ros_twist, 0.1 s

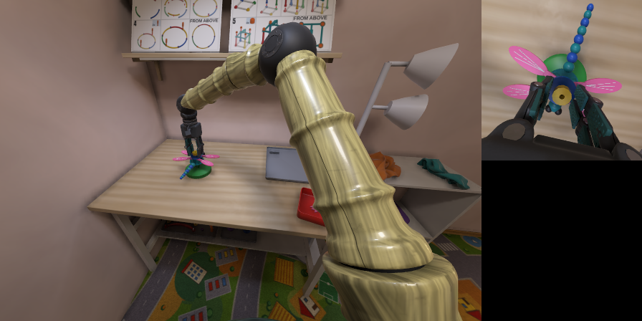R 880 -41 123, 0 0 -100, 52 85 0, 41. Base. Head -19 33. Camera 135 -29 532, 79 -27 -55, -32 -95 0

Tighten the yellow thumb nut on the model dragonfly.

twist: {linear: {x: 0.000, y: 0.000, z: 0.000}, angular: {x: -0.04, y: 0.01, z: 2.03}}
gripper: {position: 0.041}
cmd_vel: {linear: {x: 0.000, y: 0.000}, angular: {z: 0.00}}
head: {pan: 0.00, tilt: 0.00}
